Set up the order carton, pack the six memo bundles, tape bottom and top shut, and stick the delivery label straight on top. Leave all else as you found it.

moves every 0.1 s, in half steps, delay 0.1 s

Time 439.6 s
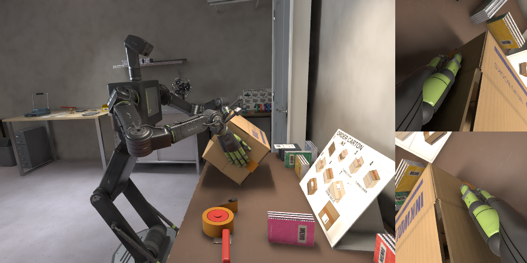C513 R543573509533534588532584456029t556604574i527643597m504654602r482645598l461621587e450546444 L551573556500534406454417470031t555396574i527356594m504344599r482354596l460377585e492556651

R516516512513496534500m500493506 L512518484499504538500m500510511r500506507
R518522513513496534500l500502497 L512524484499504538500i499503504l500500499
R520528513513498534500m500493507r501495505 L512528484499502538500i499503504m500510510r500506506
R518528515514500532500m500494506l500502496 L512526484497502534500i499503504m500510510r500505505
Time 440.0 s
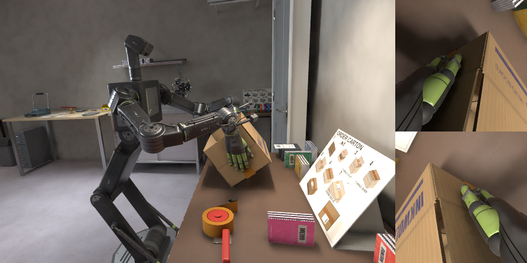C513 R546577508524537590511591460030t556604574i527643597m504654602r482645598l460622587e461545450 L554577555491537407475409466030t555396574i527356596m504345600r482355597l460377585e498553642

R510514516512500518500m500493507l499502496 L504514484495502522500i499503504m500510510l500500501
Rm500493507l499501496 Li499503504
Rl499501496 L492492485492500503500i499503504
R498492516508500497500m500492508l500501496 L492492487
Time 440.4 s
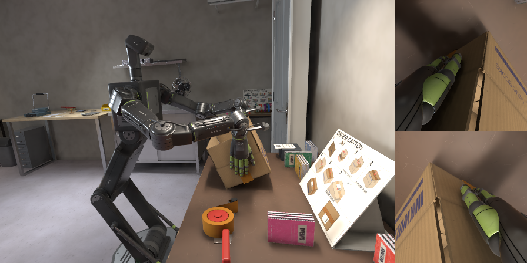C513 R549582508517538591493592463030t556604574i527643597m504654601r482645597l460622586e467545456 L557583555484538409493407463030t555396574i527357597m504346601r482356598l460377585e501551636

Rl500500501 Lm500510510
Rm500492509l500501500 Li499502503
R504498517508500501500r500495506l500500501 L496496485491500505500
R508510515511500512500l500499501 L502508484494500517500i499502502
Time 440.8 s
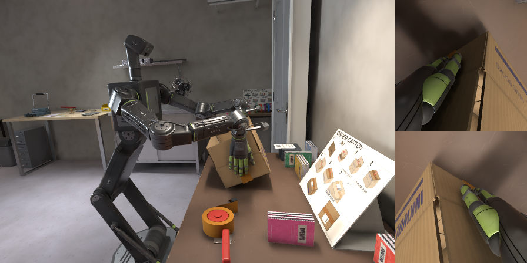C513 R549582508516538591493592462030t556604574i527643597m504654601r483645597l460624584e467545456 L557582555484538409493408463030t555396574i527356597m504346601r482356598l460377585e501551635

R514522514513500524500 L508522485496500528500
R514526514513500522500 L508528485494500525500i499503503m500510510
R510524516512502512500l500500501 L502526484494500515500i499502502r500503503
R502524516510502503500 L496524485493500507500i499501501
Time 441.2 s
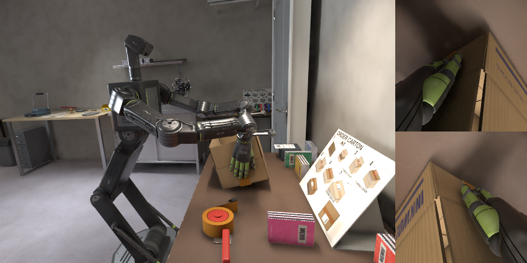C513 R551587507511538592480591465030t556604574i527643597m504654601r482645597l460623584e474544463 L559587555478537410506408460029t555396574i527357598m504347602r482356599l460377586e504549627

R498524518r500495505 L492520485m501509510
R498524518 L492522485
R500524514r500495505 L494520487m502509509r500502502
R498516502m502492508 L496512497i500501500m502510510
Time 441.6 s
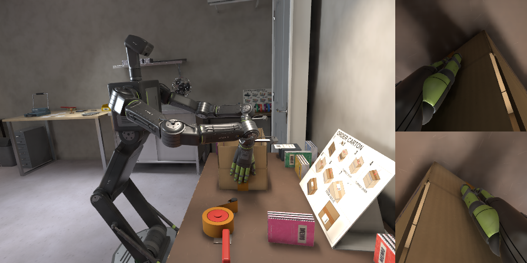C513 R551592507510538592477591465030t556604574i527643597m503654602r483645598l460623585e475546466 L559593555477538410509409459029t555396574i526357598m503347602r483357599l460377586e504550624

R495510489i500498503e496502497 L501502510i500501500m502511510r500502502
R493506479 L501502518i500500499m502508508r500501502
R494500473i500502498m502496504r500499501 L503498525i500498496m502507506r500498498
R490486472505502497500i500503497m502497503r500504496 L500484528494498499500m501505504r500497497
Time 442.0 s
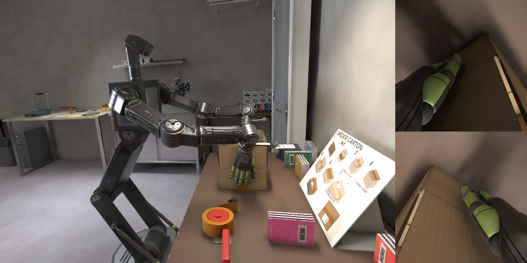C513 R551595505510536593478592467025t556604574i527641600m504648608r483640602l460623585e474546465 L560595557477536410509408461025t555396574i526360601m505353609r483358601l460377586e503550625

R487464476501500492500m500505495 L498464530495498493500m500496496
R484434482498500486500i500501498m499507493r500504496 L490434525496498487500m499491492e495490554
R483406490497500481500i500501498m499507493 L485408520497500481500m499490491
R483392494497500479500m499504496 L484396516495500479500m499494494
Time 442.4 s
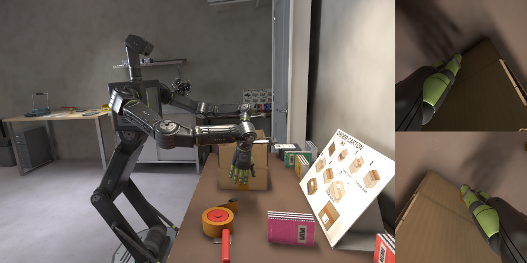C513 R549588499512535593483593467028t556604574i527644597m505650606r482644598l460623585e469545458 L560588563480534408505407464025t555396574i526359601m505352608r483355598l460377585e502550634

R483392494497500477500i500502497 L486394514495500479500
R483394492497500477500 L488394514497502479500m500498497
R483394492499500480500e478462469 L486394514497502479500m500498497
R483394494499498480500i500502497 L486394514495500479500m500498498
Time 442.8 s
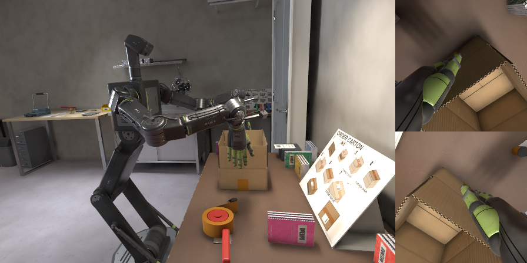C513 R546568498518535592496594465029t556604574i527642599m504654602r482645598l460623585e462539448 L558568566485535407492406466028t555396574i526359601m504348604r483355598l460377586e501545645

R483394494497498479500 L486394514495500479500
R483394494497500479500 L484396516495502479500e503462523
R483404494497500481500 L486404514495502481500m500498497
R488440496498498488500 L491438509m500499498
